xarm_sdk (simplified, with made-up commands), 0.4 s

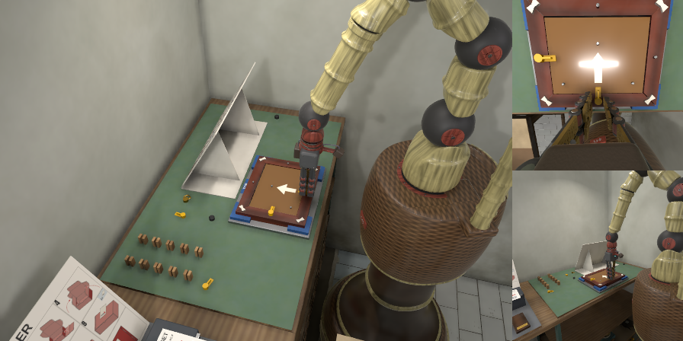R 376 -65 75, 0 -1 -100, -32 -95 1, 24. Base. Camera 576 845 1035, -3 -72 -69, -100 7 -3
arm.set_servo_cartesian([375.9, -64.9, 75.1, 179.4, -0.3, -18.5])
arm.set_gripper_position(151)
base.move(0.0, 0.0, 0.0)

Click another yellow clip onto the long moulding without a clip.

arm.set_servo_cartesian([431.7, -14.8, 102.1, 179.6, -0.2, -6.0])
arm.set_gripper_position(179)
base.move(0.0, -0.1, 0.0)
